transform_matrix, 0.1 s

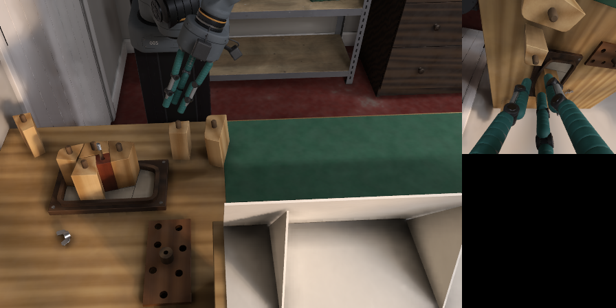R 503 57 1024, 22 -43 -87, 58 78 -24, 27. Base. Camera 1332 154 1718, -69 3 -73, 4 100 -1
matrix: -0.786 0.577 0.222 0.503 0.452 0.781 -0.430 0.057 -0.422 -0.238 -0.875 1.024; gripper: 0.027
base: 0.000 0.000 0.000

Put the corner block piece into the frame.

matrix: -0.801 0.554 0.226 0.498 0.435 0.798 -0.417 0.070 -0.411 -0.235 -0.881 1.015
